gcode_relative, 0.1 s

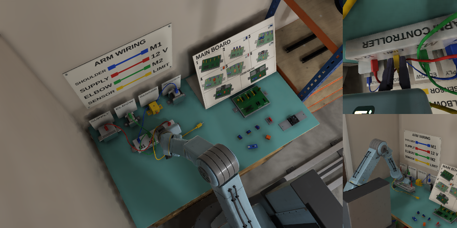R 119 -588 53, 1 -64 -77, 100 0 1, 12. Base. Camera 267 -184 1306, -18 -33 -93, -87 50 -1

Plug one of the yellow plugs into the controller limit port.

G91 G1 X0.0 Y0.0 Z0.0 A0.0 B0.0 C0.0 S22.8
